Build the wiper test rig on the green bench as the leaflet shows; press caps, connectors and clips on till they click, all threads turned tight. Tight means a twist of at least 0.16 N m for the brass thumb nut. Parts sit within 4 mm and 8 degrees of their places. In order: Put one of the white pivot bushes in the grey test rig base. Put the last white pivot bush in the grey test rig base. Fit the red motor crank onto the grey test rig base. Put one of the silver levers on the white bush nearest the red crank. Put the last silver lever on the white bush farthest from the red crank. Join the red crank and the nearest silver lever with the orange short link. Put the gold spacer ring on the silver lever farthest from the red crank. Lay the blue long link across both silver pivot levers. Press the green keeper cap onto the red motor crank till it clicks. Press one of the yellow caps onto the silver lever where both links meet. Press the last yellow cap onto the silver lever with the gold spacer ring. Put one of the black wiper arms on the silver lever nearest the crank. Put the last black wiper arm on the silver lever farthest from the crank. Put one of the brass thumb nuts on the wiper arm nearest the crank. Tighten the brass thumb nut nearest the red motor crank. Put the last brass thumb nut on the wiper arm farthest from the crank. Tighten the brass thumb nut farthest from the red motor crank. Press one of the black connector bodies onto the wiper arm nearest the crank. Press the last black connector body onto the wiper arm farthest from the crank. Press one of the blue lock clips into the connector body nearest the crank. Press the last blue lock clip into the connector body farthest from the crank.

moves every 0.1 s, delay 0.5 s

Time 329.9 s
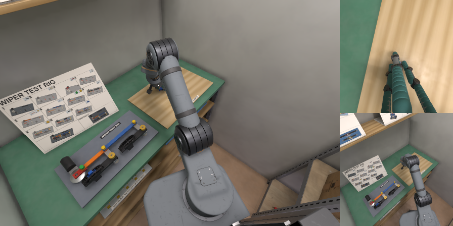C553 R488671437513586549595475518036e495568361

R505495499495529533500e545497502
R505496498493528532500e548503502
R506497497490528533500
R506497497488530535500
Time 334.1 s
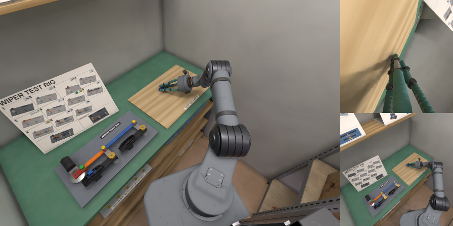C553 R489673436415545527453456424019e550597376

R499485498501500498500
R498483495505498493500
R495485491510495487500
R492490485515490478500
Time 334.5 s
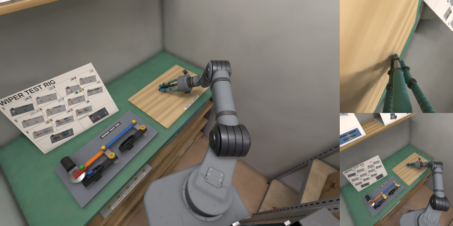C553 R489673436415545527453456424019e550597376

R489495479519486471500
R487498474519484469500
R487501472518483468500
R487502471516480467500
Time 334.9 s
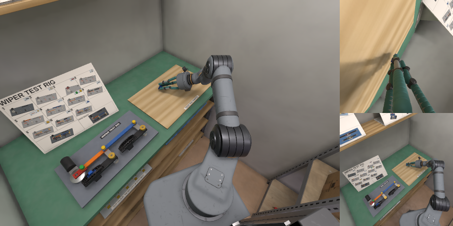C553 R488667434419551529451467419019e548586372

R487502472514479468500
R488501477511482472500
R490501480507484476500
R491501482505485478500
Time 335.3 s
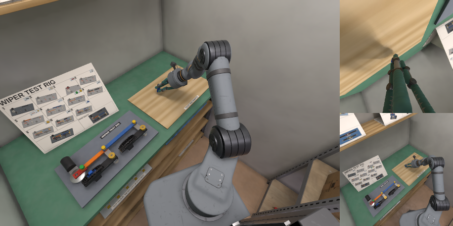C553 R483665423441575531466512407019e535567361

R491502483505486479500
R491502483504487480500
R493502483502488481500
R494503482502487479500
